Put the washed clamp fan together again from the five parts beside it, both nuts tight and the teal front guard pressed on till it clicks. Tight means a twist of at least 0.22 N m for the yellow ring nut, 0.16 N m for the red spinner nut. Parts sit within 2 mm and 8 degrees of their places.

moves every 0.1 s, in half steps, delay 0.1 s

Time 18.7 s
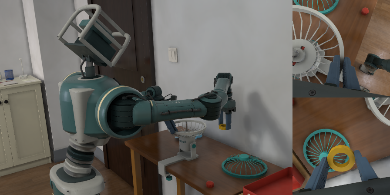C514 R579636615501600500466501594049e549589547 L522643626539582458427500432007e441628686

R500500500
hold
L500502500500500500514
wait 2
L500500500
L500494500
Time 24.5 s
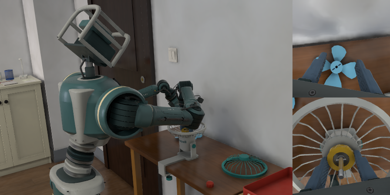C514 R538649644502600500553499415048e535605570 L548646704560579510517500401056e442621690

R504506501500622500500
R504504501500624500500
R504504501500624500500e497504500
R504504499499624499500
R504504499497622500500
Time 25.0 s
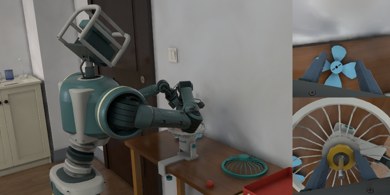C514 R538649644502600501439502421048e533609571 L548646704560579510517500401056e442620690

R504504499499596501500
R504504499500550500500
hold
hold
R500500500500500500500
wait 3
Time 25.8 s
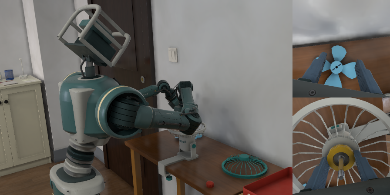C514 R538649644502600501412502453048e532611572 L548646704560579510517500401056e442620690

R501502499500452500510
R503504497500402500507
R503504497500380500500
R500500500500378500500
R499498501500376500500
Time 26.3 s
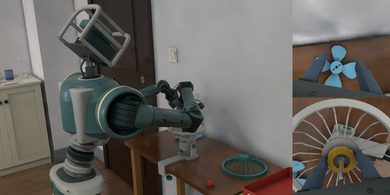C514 R539649644502600500471501404055e534607570 L548646704560579510517500401056e442620690

R500498500500378500500
R500500500500378500500
R499498501500376500500
R499498501501378501500
R500500500501378501500
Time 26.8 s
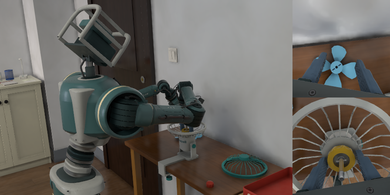C514 R539649644502600500566499425055e536603570 L548646704560579510517500401056e442620690

R500500500500376500500e503492497
R499498501500378500500
R499498501500378500500
R500500500501376501500
R500500500501378501500
